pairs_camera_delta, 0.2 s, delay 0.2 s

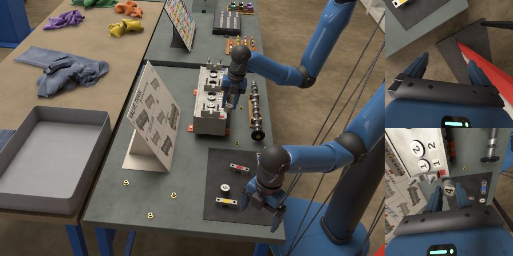R 150 -95 1493, -14 79 60, 99 16 2, 34. L 192 252 1048, -5 78 63, 74 45 -50, 94. Base. Camera 1057, 4 -78 -63

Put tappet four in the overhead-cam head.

R: position x=-24 y=-49 z=+62 rotation rx=+1.5 ry=+0.3 rz=-0.3 grip=-10 | L: position x=+0 y=+0 z=+0
